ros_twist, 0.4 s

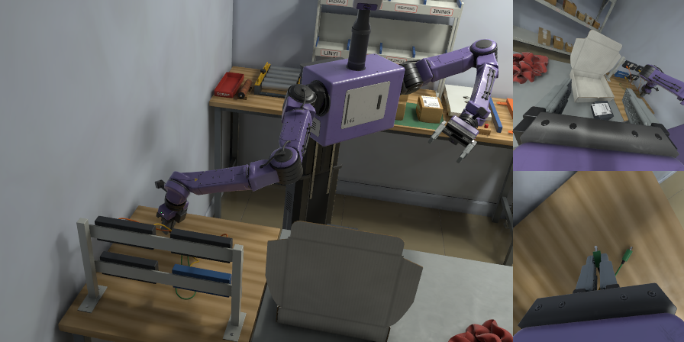R 53 -731 77, -28 -12 -95, -40 92 0, 12. L 460 53 397, 31 -92 -25, -87 -38 32, 94. Base. Camera 1415 -1247 1222, -72 45 -53, 51 86 4

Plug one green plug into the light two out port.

right_twist: {linear: {x: 0.048, y: -0.004, z: 0.061}, angular: {x: 0.00, y: 0.00, z: 0.68}}
right_gripper: {position: 0.000}
left_twist: {linear: {x: 0.000, y: 0.000, z: 0.000}, angular: {x: 0.00, y: 0.00, z: 0.00}}
left_gripper: {position: 0.094}
cmd_vel: {linear: {x: 0.000, y: 0.000}, angular: {z: 0.000}}
